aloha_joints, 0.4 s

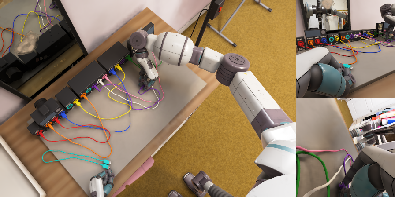R joints 79 35 -59 69 107 -111 -158, 691 -194 32, -4 56 -83, -100 -2 3, 1, tips 22 43 154, 24 72 155, 9 56 78. L joints 2 14 19 126 64 -64 -14, 484 238 -6, 15 -55 -82, -94 18 -29, 0, tips 46 -80 126, 29 -56 79, 7 -50 80. Torso joints 479. Base. Camera 374 84 1095, 22 -22 -95, -70 -71 0
[0.032, 0.251, 0.323, 2.204, 1.120, -1.122, -0.239, 0.00, 0.046, -0.080, 0.126, 0.029, -0.056, 0.079, 0.007, -0.050, 0.080, 1.379, 0.618, -1.031, 1.202, 1.870, -1.937, -2.754, 0.01, 0.022, 0.043, 0.154, 0.024, 0.072, 0.155, 0.009, 0.056, 0.078, 0.479, 0.000, 0.000, 0.000]

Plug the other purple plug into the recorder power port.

[0.034, 0.248, 0.319, 2.178, 1.131, -1.112, -0.263, 0.00, 0.040, -0.078, 0.128, 0.029, -0.055, 0.080, 0.007, -0.050, 0.081, 1.404, 0.652, -1.036, 1.247, 1.927, -1.906, -2.680, 0.11, 0.022, 0.035, 0.153, 0.023, 0.081, 0.155, 0.009, 0.055, 0.084, 0.479, 0.000, 0.000, 0.000]
